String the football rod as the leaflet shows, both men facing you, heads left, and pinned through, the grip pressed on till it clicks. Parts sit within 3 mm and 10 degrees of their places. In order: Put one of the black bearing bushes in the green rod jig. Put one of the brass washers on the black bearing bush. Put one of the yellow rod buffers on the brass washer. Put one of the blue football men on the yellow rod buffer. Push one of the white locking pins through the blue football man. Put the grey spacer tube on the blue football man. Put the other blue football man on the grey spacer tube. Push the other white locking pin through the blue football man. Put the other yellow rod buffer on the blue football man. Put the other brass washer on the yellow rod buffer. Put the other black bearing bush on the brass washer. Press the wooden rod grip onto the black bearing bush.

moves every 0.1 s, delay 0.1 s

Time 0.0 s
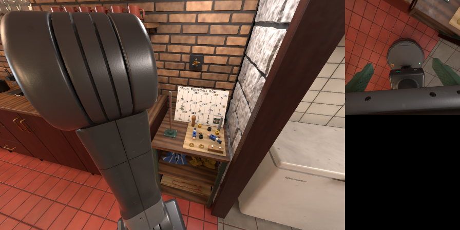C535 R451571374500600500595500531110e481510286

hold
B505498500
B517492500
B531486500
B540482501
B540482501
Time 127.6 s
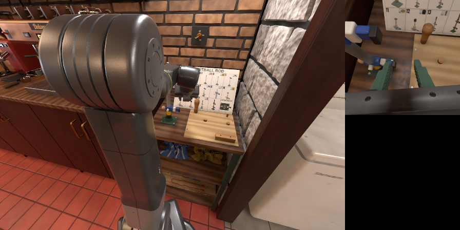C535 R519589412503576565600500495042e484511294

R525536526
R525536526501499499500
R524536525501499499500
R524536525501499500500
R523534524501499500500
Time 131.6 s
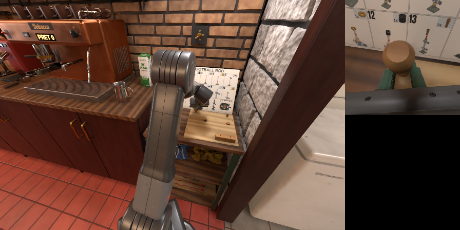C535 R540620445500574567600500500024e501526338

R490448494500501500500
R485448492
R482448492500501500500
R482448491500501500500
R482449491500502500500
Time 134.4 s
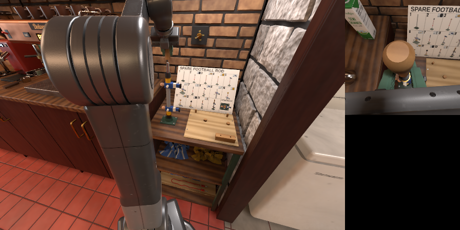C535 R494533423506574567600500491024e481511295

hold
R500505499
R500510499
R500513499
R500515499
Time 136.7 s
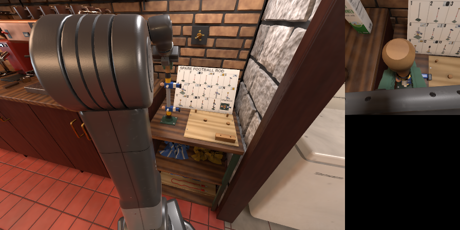C535 R494549423506573568600500492024e482510292

R500496499
hold
hold
R500498499
R500499499500500500514
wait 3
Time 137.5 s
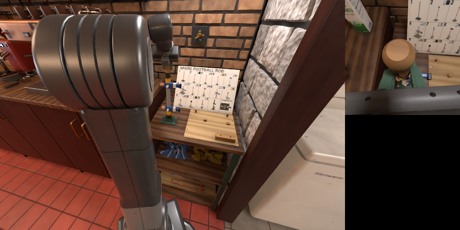C535 R494549423505574567600500492025e482510292

hold
hold
hold
R499499491
R498497482500500500507
R497492471
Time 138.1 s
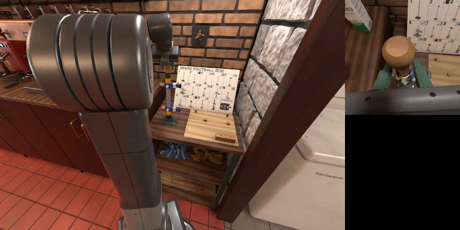C535 R494549421506574567600500492038e482510291

R497489463500500500531
R496484459
R496482460500500500514
R497485469
R498490479
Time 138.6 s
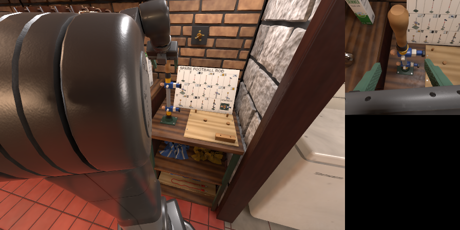C535 R492541402506574567600500492080e483511273

R499496490
hold
hold
hold
hold
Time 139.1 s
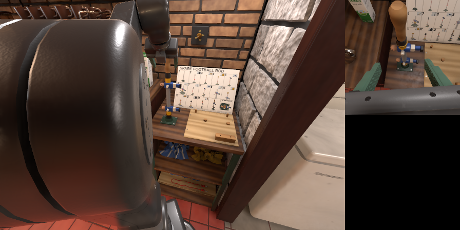C535 R492539398506574567600500492080e484511268

hold
hold
hold
hold
hold
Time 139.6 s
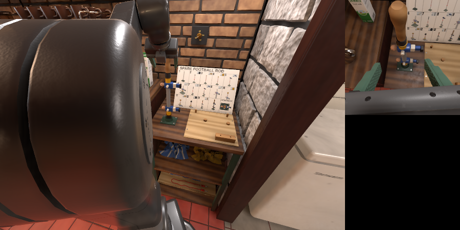C535 R492539398506574567600500492080e484511268

hold
hold
hold
hold
hold
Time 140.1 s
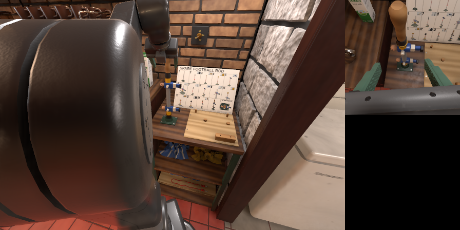C535 R492539398506574567600500492080e484511268

done
